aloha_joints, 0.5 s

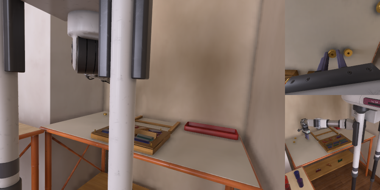R joints -41 89 110 50 77 74 -104, 884 200 25, 1 0 -100, 99 11 1, 24. Torso joints 637. Base. Camera -155 -274 297, 95 29 -10, 30 -95 6
[-0.717, 1.559, 1.926, 0.877, 1.347, 1.286, -1.808, 0.22, 0.637, 0.000, 0.000, 0.000]

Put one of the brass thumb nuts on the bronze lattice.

[-0.943, 1.732, 1.899, 1.318, 1.326, 1.296, -2.063, 0.00, 0.637, 0.000, 0.000, 0.000]
